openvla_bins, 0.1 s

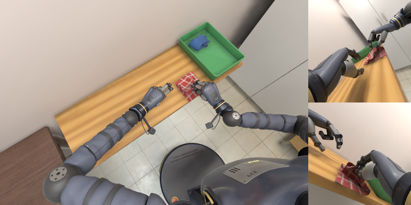R 201 -76 769, -45 -39 80, -36 -74 -56, 0, tips 16 40 123, 23 56 125, 7 54 125, -10 43 56, -22 42 51. L 57 -37 762, 50 -23 83, -50 71 49, 41, tips 14 -36 125, 21 -90 125, 4 -93 125, -10 -40 66, -21 -39 59. Base. Camera 751, -1 -34 -94

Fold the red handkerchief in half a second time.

129 132 130 130 127 128 0 128 128 128 128 128 128 128 128 128 128 128 128 128 128 128 128 128 128 128 128 128 110 128 128 128 128 128 128 128 128 128 128 128 128 128 128 128 128 128 128
